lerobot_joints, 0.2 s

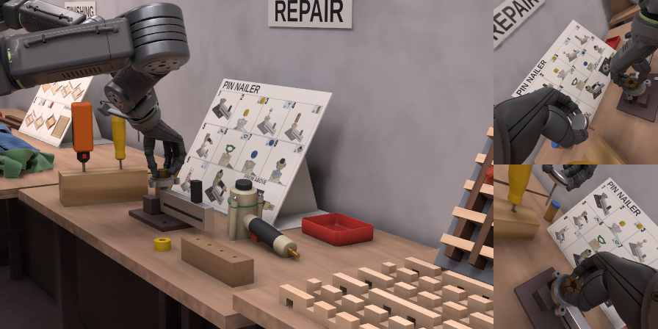R joints 105 34 -116 119 53 -58 82, 492 -55 102, 0 0 -100, 95 31 0, 21, tips 13 24 104, 18 59 106, 3 56 105, -10 52 103, -23 54 92. L joints 119 43 -115 115 78 -50 51, 514 95 198, 0 0 -100, -88 47 0, 23, tips 12 -21 104, 18 -57 106, 3 -56 105, -11 -49 102, -23 -52 91. Torso joints 648. Base. Camera -239 -1509 422, 53 82 -19, 84 -54 0
{"right_j1.pos": 104.6, "right_j2.pos": 34.4, "right_j3.pos": -115.8, "right_j4.pos": 119.2, "right_j5.pos": 52.7, "right_j6.pos": -57.6, "right_j7.pos": 82.1, "right_grip.pos": 26, "right_thumb_x.pos": 12.8, "right_thumb_y.pos": 24.0, "right_thumb_z.pos": 104.0, "right_index_x.pos": 18.5, "right_index_y.pos": 58.7, "right_index_z.pos": 105.6, "right_middle_x.pos": 3.1, "right_middle_y.pos": 56.3, "right_middle_z.pos": 104.6, "right_ring_x.pos": -10.4, "right_ring_y.pos": 51.9, "right_ring_z.pos": 102.5, "right_little_x.pos": -22.9, "right_little_y.pos": 54.4, "right_little_z.pos": 92.1, "left_j1.pos": 118.5, "left_j2.pos": 43.0, "left_j3.pos": -115.4, "left_j4.pos": 115.3, "left_j5.pos": 77.7, "left_j6.pos": -50.0, "left_j7.pos": 51.0, "left_grip.pos": 28, "left_thumb_x.pos": 12.2, "left_thumb_y.pos": -20.9, "left_thumb_z.pos": 104.5, "left_index_x.pos": 18.5, "left_index_y.pos": -56.8, "left_index_z.pos": 105.5, "left_middle_x.pos": 3.4, "left_middle_y.pos": -55.9, "left_middle_z.pos": 105.4, "left_ring_x.pos": -10.5, "left_ring_y.pos": -49.3, "left_ring_z.pos": 102.2, "left_little_x.pos": -23.4, "left_little_y.pos": -51.8, "left_little_z.pos": 91.4, "t1.pos": 648.0, "forward.pos": 0.0, "left.pos": 0.0, "turn_left.pos": 0.0}

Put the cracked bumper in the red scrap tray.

{"right_j1.pos": 106.2, "right_j2.pos": 34.8, "right_j3.pos": -115.1, "right_j4.pos": 119.7, "right_j5.pos": 54.8, "right_j6.pos": -58.1, "right_j7.pos": 81.1, "right_grip.pos": 8, "right_thumb_x.pos": 15.3, "right_thumb_y.pos": 30.8, "right_thumb_z.pos": 102.7, "right_index_x.pos": 17.2, "right_index_y.pos": 49.8, "right_index_z.pos": 104.0, "right_middle_x.pos": 3.2, "right_middle_y.pos": 54.0, "right_middle_z.pos": 104.3, "right_ring_x.pos": -10.4, "right_ring_y.pos": 51.9, "right_ring_z.pos": 102.5, "right_little_x.pos": -22.8, "right_little_y.pos": 54.4, "right_little_z.pos": 92.1, "left_j1.pos": 118.6, "left_j2.pos": 43.0, "left_j3.pos": -115.3, "left_j4.pos": 115.4, "left_j5.pos": 77.7, "left_j6.pos": -50.1, "left_j7.pos": 51.0, "left_grip.pos": 10, "left_thumb_x.pos": 14.0, "left_thumb_y.pos": -36.8, "left_thumb_z.pos": 100.5, "left_index_x.pos": 17.6, "left_index_y.pos": -46.9, "left_index_z.pos": 102.7, "left_middle_x.pos": 3.8, "left_middle_y.pos": -50.7, "left_middle_z.pos": 103.6, "left_ring_x.pos": -10.5, "left_ring_y.pos": -49.3, "left_ring_z.pos": 102.2, "left_little_x.pos": -23.3, "left_little_y.pos": -51.7, "left_little_z.pos": 91.4, "t1.pos": 648.0, "forward.pos": 0.0, "left.pos": 0.0, "turn_left.pos": 0.0}
